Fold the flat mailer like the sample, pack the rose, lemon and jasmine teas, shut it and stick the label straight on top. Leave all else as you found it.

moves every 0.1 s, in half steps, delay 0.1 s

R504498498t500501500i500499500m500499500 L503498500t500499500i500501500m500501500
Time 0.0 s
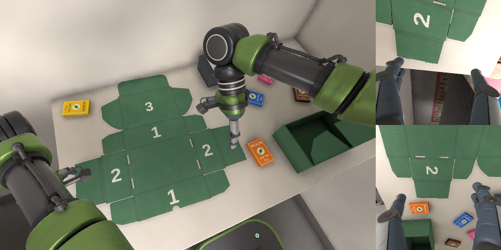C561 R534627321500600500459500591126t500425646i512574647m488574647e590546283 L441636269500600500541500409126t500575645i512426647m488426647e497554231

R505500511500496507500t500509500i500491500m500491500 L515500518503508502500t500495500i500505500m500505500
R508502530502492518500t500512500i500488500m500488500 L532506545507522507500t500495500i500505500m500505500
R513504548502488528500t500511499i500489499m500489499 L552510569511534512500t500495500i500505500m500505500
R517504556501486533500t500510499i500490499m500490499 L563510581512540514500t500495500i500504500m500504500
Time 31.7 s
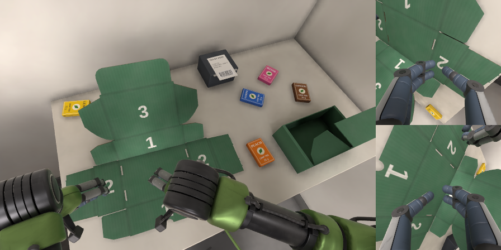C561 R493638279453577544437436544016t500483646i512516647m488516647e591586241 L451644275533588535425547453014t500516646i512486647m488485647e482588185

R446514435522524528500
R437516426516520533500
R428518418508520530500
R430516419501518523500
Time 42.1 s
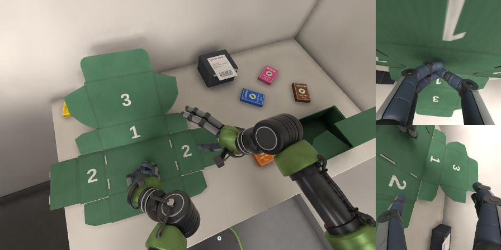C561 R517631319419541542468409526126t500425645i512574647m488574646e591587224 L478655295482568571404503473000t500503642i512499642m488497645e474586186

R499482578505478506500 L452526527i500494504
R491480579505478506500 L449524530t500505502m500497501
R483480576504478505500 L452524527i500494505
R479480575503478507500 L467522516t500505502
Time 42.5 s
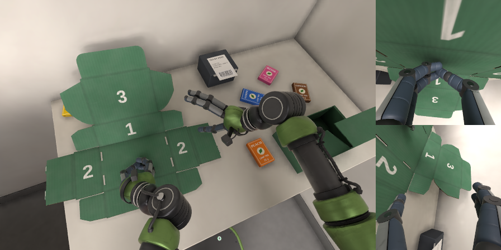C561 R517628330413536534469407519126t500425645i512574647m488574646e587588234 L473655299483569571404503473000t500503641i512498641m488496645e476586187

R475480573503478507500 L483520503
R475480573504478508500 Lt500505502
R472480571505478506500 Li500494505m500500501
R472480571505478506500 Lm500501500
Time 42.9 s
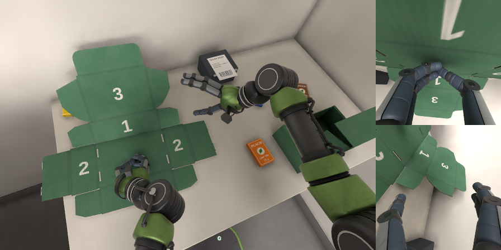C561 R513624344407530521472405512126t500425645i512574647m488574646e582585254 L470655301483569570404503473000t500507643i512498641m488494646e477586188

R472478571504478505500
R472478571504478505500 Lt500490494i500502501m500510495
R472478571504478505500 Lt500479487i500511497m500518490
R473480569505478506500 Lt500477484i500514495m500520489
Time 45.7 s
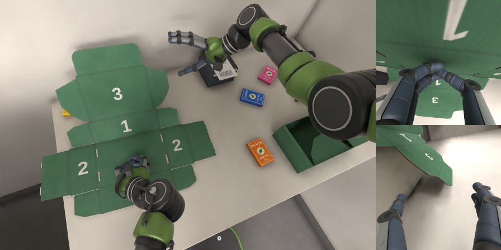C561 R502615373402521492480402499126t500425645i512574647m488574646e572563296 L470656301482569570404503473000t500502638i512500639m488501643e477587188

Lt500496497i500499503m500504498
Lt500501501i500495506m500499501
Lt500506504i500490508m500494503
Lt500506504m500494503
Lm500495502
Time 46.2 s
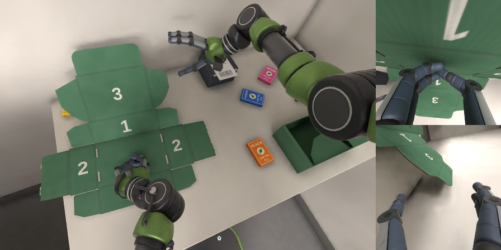C561 R502615373402521492479402499126t500425645i512574647m488574646e572563296 L470656301482569570404503473000t500507641i512500640m488498645e477586188

hold
Lt500499500m500500499
Lt500487493i500499503m500511495
Lt500477484i500507497m500519489
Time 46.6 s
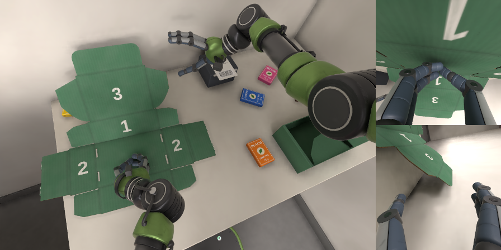C561 R502615373402521492479402499126t500425645i512574647m488574646e572563296 L470655301482569570404503473000t500508642i512500640m488497645e477586188

Lt500476482i500510495m500520488
Lt500485490i500505499m500512493
Lt500493496i500501503m500506497
Lt500498500i500496506m500501500
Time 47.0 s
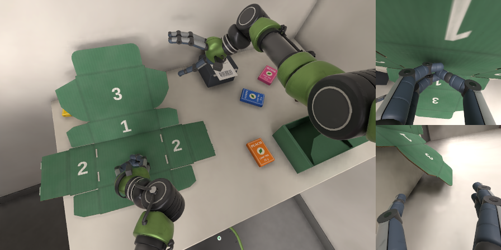C561 R502615373402521492479402499126t500425645i512574647m488574646e572563296 L470656301482569570404503473000t500503638i512501638m488502643e477587188

Lt500503502i500492507m500496502
Lt500506504i500489508m500493503
hold
hold
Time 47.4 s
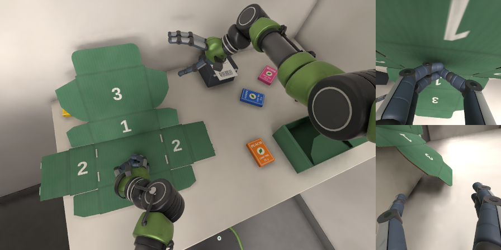C561 R502615373402521492479402499126t500425645i512574647m488574646e572563296 L470656301482569570404503473000t500508642i512500639m488497645e477586188

hold
Lt500499500i500490507m500501500
Lt500487493i500499503m500511495
Lt500477485i500507498m500520489
hold
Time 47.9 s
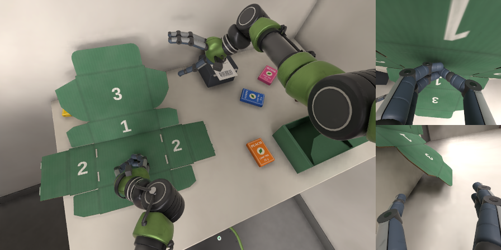C561 R502615373402521492479402499126t500425645i512574647m488574646e572563296 L470656301482569570404503473000t500505640i512501639m488500644e477586188

Lt500488492i500503501m500510494
Lt500495497i500498504m500504498
Lt500500501i500493507m500499501
Lt500505503i500489508m500494502
R486498492500502500500 Lt500505503i500488508m500494502
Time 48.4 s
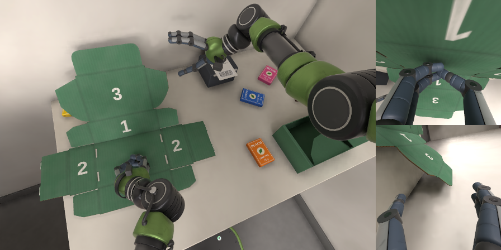C561 R502615373402521492479402499126t500425645i512574647m488574646e572563296 L470656301482569570404503473000t500506640i512501639m488500644e477586188

R455496478500506500500
R421496463500508500500 Lm500498501
R392498458 Lm500500501
R378498461 Lt500498499i500491507m500503499
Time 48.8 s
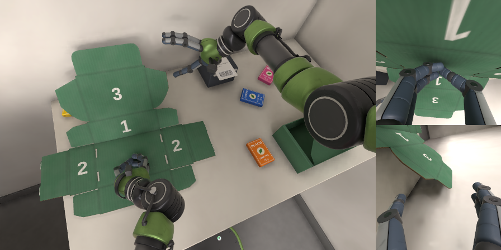C561 R494615369402521495479402499126t500425645i512574647m488574646e568566291 L470656301482569570404503473000t500510643i512501639m488495646e477586188

R374498463 Lt500486492i500499503m500512494
R392488458500498500500 Lt500476484i500507498m500520489
R438460446501492498500 Lt500480486
R481434433501486498500 Lt500488493i500502501m500510495
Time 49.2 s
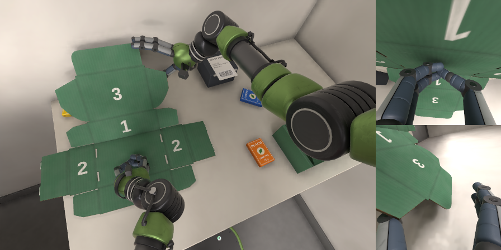C561 R474614362402521495479402499126t500425645i512574647m488574647e561566288 L470656301482569570404503473000t500504639i512501638m488501643e477587188

R512424418501484496500 Lt500496498i500497504m500503498
R521428405501486496500 Lt500501501i500493507m500498501
R525444395501490496500 Lt500506504i500488509m500494503
R527460389500492497500
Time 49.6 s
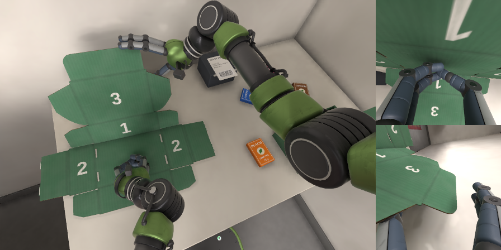C561 R475603351403523488477403497126t500425645i512574647m488574647e564572280 L470656301482569570404503473000t500506640i512501638m488500644e477587188

R529478386 Lm500496502
R527502392
R525538410499496502500 Lt500501500
R518570437499492502500
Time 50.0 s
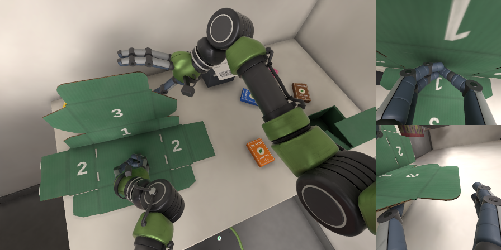C561 R480598332404525486475403496126t500425645i512574647m488574647e570581265 L470656301482569570404503473000t500510643i512501639m488496646e477586188

R509598467499488502500 Lt500498499i500491507m500502499
R502614490500486500500 Lt500486492i500499502m500512494
R500620497500486500500 Lt500479487i500505499m500518490
R502620490500488500500t500499500 Lt500487493i500500502m500510495
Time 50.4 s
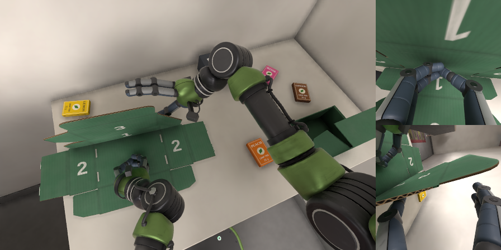C561 R482615323405524479477403495126t500426646i512574647m488574647e572583260 L470656301482569570404503473000t500506641i512502639m488500644e477587188

R509616470 Lt500496498i500495505m500503498
R512598459501496498500t500498499 Lt500502501i500490507m500498501
R510562465 Lt500505503i500488508m500495502
R503522485t500493497 Li500488508
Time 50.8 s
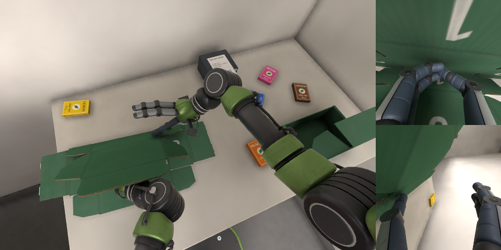C561 R483632320406523475478403492124t500433649i512574647m488574647e573583259 L470656301482569570404503473000t500507641i512502639m488499644e477586188

R491482513t500487495
R482452543t500483493
R475438578t500482493
R479444603t500488495
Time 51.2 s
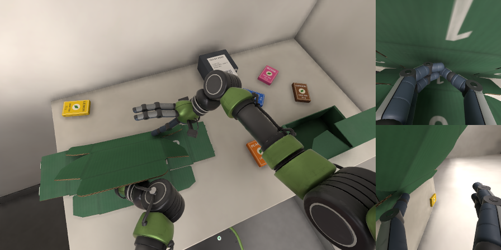C561 R482629324406524475477403492126t500425645i512574647m488574647e570581265 L470656301482569570404503473000t500510643i512501639m488496646e477587188

R489464617t500499500 Lt500498499i500490507m500502499
R507482618t500504502 L498512496t500486492i500499503m500512495
R531492615t500506503 L501502498t500479487i500505500m500517491
R558498602t500505502 L504490498501500498500t500487492i500500502m500510495
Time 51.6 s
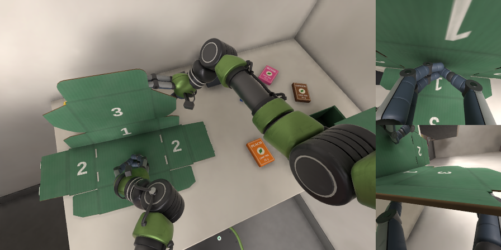C561 R481623343406524474477403494126t500421644i512574647m488574647e564570283 L470656301482569570404503473000t500506641i512501639m488500644e477587188

R583498583 L504478498t500495497i500495504m500503498
R588498559 L503472500t500502501i500491506m500498501
R564498531 Lt500513504i500484507m500495503
Lt500512504i500490505
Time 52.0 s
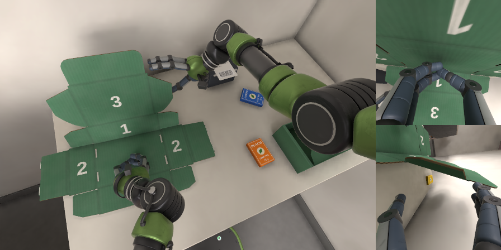C561 R493623358406524474477403494126t500425646i512574647m488574647e568564293 L470653301483569570404503473000t500507641i512496644m488499645e477586187

Lt500510503i500497502
Lt500505501
Li500503500
Li500504500
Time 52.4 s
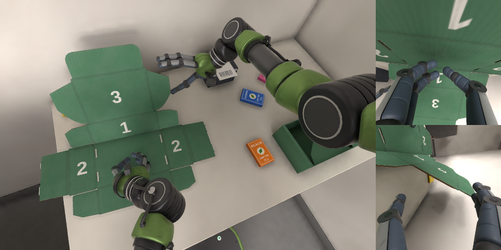C561 R496623358406524474477403493126t500425646i512574647m488574647e568564294 L470652301483569571404503473009t500519644i512489647m488496647e477586187

Lt500501500i500502499m500503499
R502498497 Lt500488494i500511494m500512494
R503496495 Lt500476487i500519488m500521488
Lt500473485i500521488m500521487
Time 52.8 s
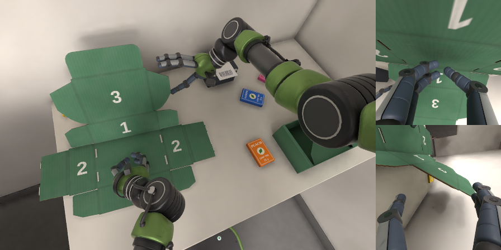C561 R496623358406524475477403493126t500425646i512574647m488574647e568564293 L470652301483569571404503473000t500513642i512497644m488503644e477586187

Lt500482490i500513492m500515490
Lt500491496i500507497m500509494
L501498498t500497499i500502499m500504497
Lt500503502i500498502m500499500
Lt500508503i500494503m500496502
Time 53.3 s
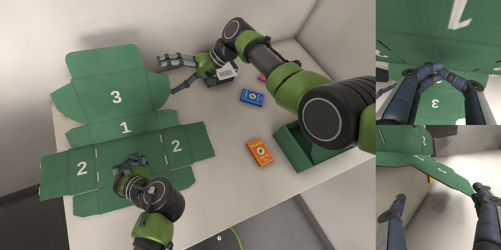C561 R496623358406524475477403493126t500425646i512574647m488574647e569565293 L470652301483569571404503473000t500507639i512502641m488505642e477586187

Lt500512504i500491504m500493503
Lm500493503
Lt500506502i500496502m500496502
Lt500489496i500509496m500508496
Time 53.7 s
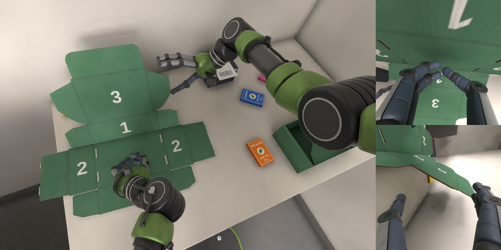C561 R496623358406524475477403493126t500425646i512574647m488574647e569565293 L470652301483569571404503473006t500519643i512493645m488498645e477586187

Lt500476489i500519491m500518490
Lt500473485i500521488m500521487
Lt500483490i500513492m500515491
R502498497t500502500i500497500m500497500 Lt500489495i500508495m500510494
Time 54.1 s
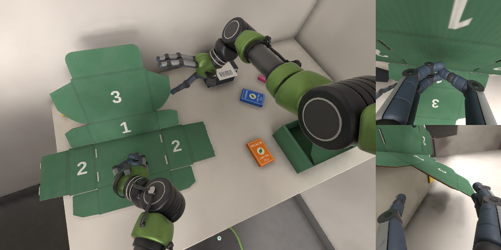C561 R496623358406524475477403493126t500425646i512574647m488574647e569565293 L470652301483569571404503473000t500506638i512503641m488505642e477586187

R518498488498504499500t500511500i500489500m500489500 L500490500497500498500t500494498i500503498m500504497
R541500477498508499500t500512500i500488500m500488500 L498480503495502494500t500503503i500492503m500492502
R556502466500512497500t500511500i500489500m500489500 L497476505491504491500t500510506i500483505m500481505
R560502457498516496500t500511500i500489500m500489500 L495482507489506488500t500512506i500483505m500481505
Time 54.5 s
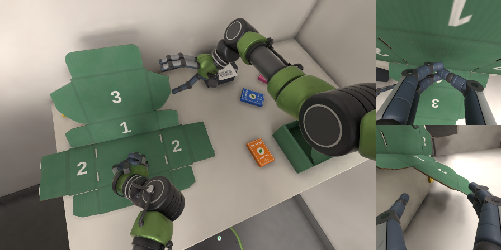C561 R500623356406525477476403495109t500436646i512562647m488562647e572570286 L470650302484571569404505473000t500507640i512499643m488501643e477586186

R549504449498518496500t500511500i500489500m500489500 L494488508488506486500t500509504i500488503m500486503
R538510443496522495500t500511500i500489500m500489500 L495492511489506485500i500495501m500494501
R527514441496524495500t500510500i500489500m500489500 L494496513489506485500
R521514439496524495500t500511500i500489500m500489500 L494496513489506485500t500499500
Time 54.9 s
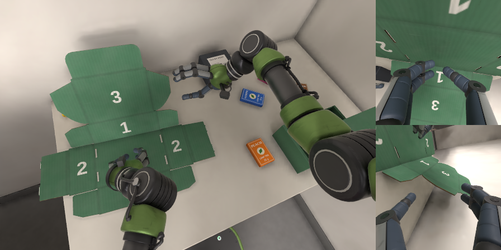C561 R508625348405528488472404499083t500449646i512549647m488549647e578580270 L469648303493576564403511476016t500518645i512484647m488484647e479586188

R518514439497524493500t500511500i500489500m500489500 L492496511488506486500
R517514438497524493500t500511500i500488500m500488500 L493496510488506486500i500501500m500501500
R514514439497524493500t500511500i500488500m500488500 L493498510486506485500
R509514438496524495500t500512500i500488500m500488500 L495498511487506484500t500499501
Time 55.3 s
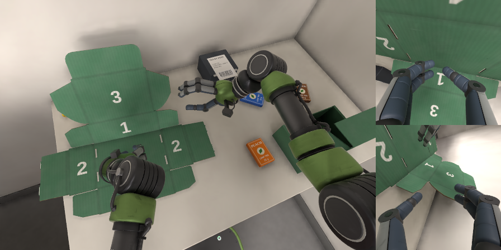C561 R511627338405532501468405505056t500462646i512536647m488536647e582585254 L468648305502581559404518479015t500517645i512485647m488484647e481587191

R505512437496524495500t500513500i500487500m500487500 L495496511487506484500
R502512438496524495500t500513500i500487500m500487500 L493498510489506485500
R498512437497524493500t500504499i500497499m500497499 L493498510488506486500
R493510437497524493500t500513495i500490497m500490497 L493498510488506486500
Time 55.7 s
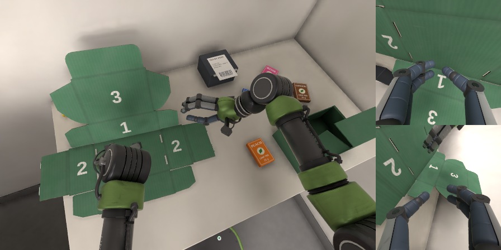C561 R512630328407535514466407512027t500477646i512521647m488521647e585588239 L467648307512584552405525481014t500516646i512485647m488485647e481587196

R489510436497524493500t500504499i500498499m500498499 L495498511486506485500
R488510438496524495500t500512496i500490497m500490497 L495498511487506484500
R486512436496524495500t500519491i500484494m500484494 L493498510486506485500
R486510436496526495500t500497502i500502502m500502502 L493498510488506486500
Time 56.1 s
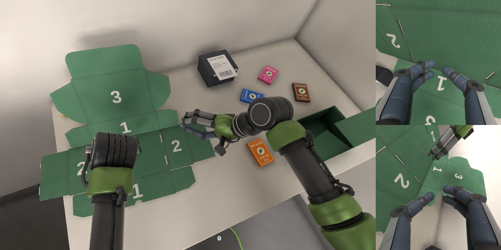C561 R510632318412539527465408519009t500488642i512514644m488514644e590587227 L467648309521587545407532482014t500516646i512485647m488485647e481588202

R486510436496524492500t500497503i500502502m500502502 L493498510488506486500
R487510439494524491500t500489506i500508504m500508504 L495500511489506485500
R488508445494520488500 L494500513487506484500
R490508449490518486500 L495500511487506484500
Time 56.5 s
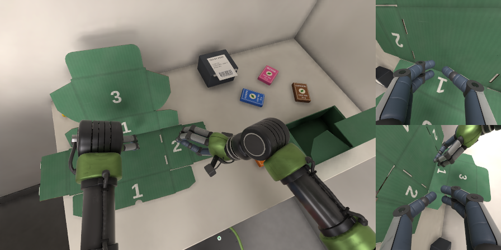C561 R508634308419544538464411527011t500486645i512514646m488514646e597586221 L466648311530588538410539482014t500516646i512485647m488485647e480588209

R489506453489516485500 L494500513488506486500
R489506453489516485500t500499500 L495502511488508486500
R489506453492516484500 L493504510488508486500
R489506453493518485500 L495506511489506485500
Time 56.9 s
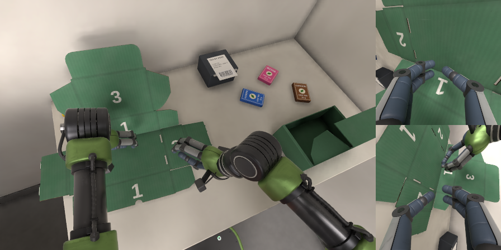C561 R506636300428554543459416536015t500483645i512516647m488516647e600586221 L465649313540587529413546483014t500516646i512485647m488485647e478587217

R488506455498520486500 L494520508489504488500
R488506455499522487500 L495534507493504490500
R488506455501522488500 L498532503495502494500
R489508453501522491500
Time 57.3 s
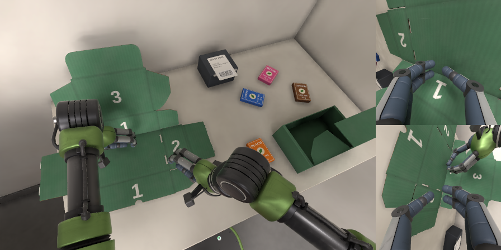C561 R504637293438560550457420543016t500483645i512516647m488516647e602586224 L464653314547585523416551483014t500516646i512485647m488485647e476586222

R486510451503524495500
R485512445506524499500
R482512443506524502500
R477514442507524505500
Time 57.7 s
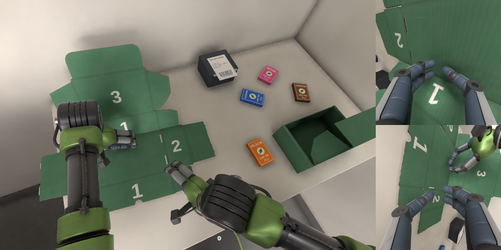C561 R502639284448561560461421547016t500483645i512516647m488516647e604586228 L464654314547585522416551482014t500516646i512485647m488485647e476585223

R470518442504524505500
R464524443501524506500
R458526448500524503500
R453526455498524499500
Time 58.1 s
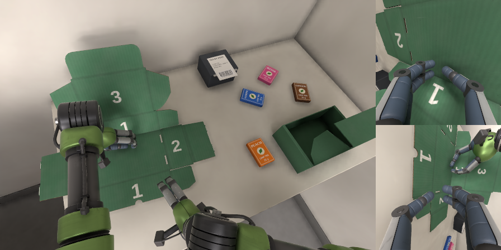C561 R496642275456558568470418550016t500483645i512516647m488516647e599587232 L464654314547585522416551482013t500516646i512485647m488485647e476585223

R451524458498524496500 L500506497
R453524462496524495500 L498518496
R463538479496518495500 L495528497
R478556499 L498534496t500503501
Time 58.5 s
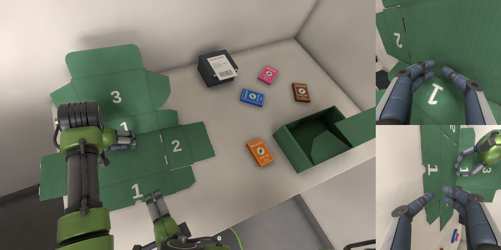C561 R488647268467559574476419554016t500483645i512516647m488516647e586588234 L463655314547585523416551482010t500512644i512485647m488485647e475585223

R490552517 L501532496t500507503
R493532527 Lt500512505
R495512528 Lt500516507
R495504528 L510518497t500520508
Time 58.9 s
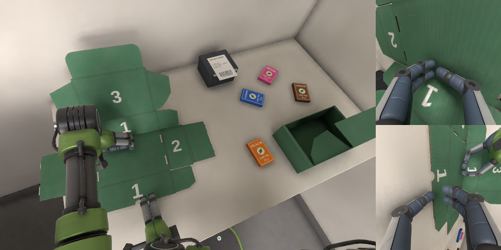C561 R486654271470560574477420555015t500484645i512516647m488516647e582588234 L462657314547585523416551482001t500503640i512485647m488485647e475585224

R496500519 Lt500523509
R497500515 Lt500525509
Rt500499501 Lt500527509
R498502510502500501500 Lt500529509
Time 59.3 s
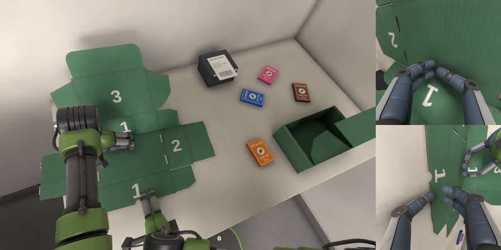C561 R486654273470561573476421556016t500483645i512516647m488516647e582588234 L462657314547585523416551482003t500505641i512485647m488485647e475585224

Lt500531509
Lt500533509
R496504512 Lt500535509
R496502517t500501501 Lt500536509
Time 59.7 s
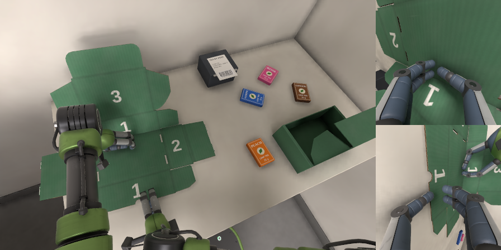C561 R486654273470561573477421556016t500482645i512516647m488516647e582588234 L462656315547585523416551483005t500507642i512485647m488485647e475585224

R495500521 Lt500537509
R495494521 Lt500538508
R493490517 Lt500538507
R494488515506500502500t500503500 Lt500539507
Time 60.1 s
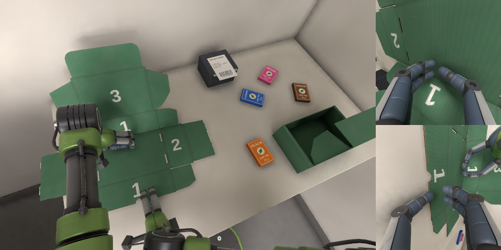C561 R486653273470561573477421556019t500480646i512516647m488516647e582588234 L462656315547585524416551483007t500509643i512485647m488485647e475585224

R495486514t500505499 Lt500540507
R495484514508500503500t500508498
R494484513508500503500t500510498
R494484513509500504500t500511497
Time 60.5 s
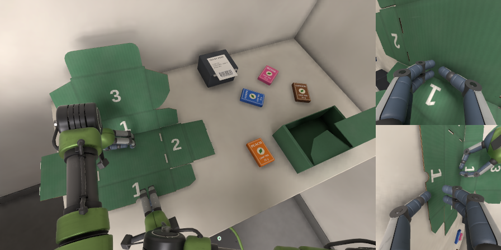C561 R486651274470560574477420555022t500477647i512516647m488516647e582588234 L462656315547585524416551483007t500509643i512485647m488485647e475585224

R492484514509500504500t500512497 Lt500539506
R491482516509500504500t500513496
R492482519509500504500t500514496
R491482520509500504500
